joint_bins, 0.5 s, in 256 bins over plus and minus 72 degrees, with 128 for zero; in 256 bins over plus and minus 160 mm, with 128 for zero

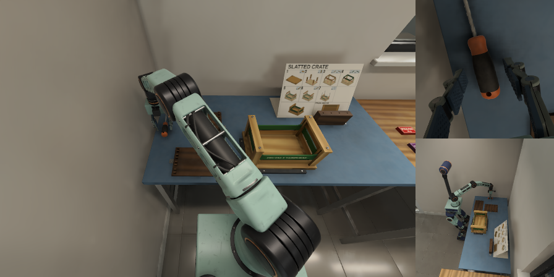R joints -37 67 -7 51 7 62 25, 580 380 31, 0 0 -100, 12 -99 0, 60. Torso joints 368. Base. Head 0 53. Camera -5 135 689, 61 0 -79, 0 -100 0

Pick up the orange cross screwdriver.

128 130 128 127 128 127 128 54 128 128 128 128 128 128
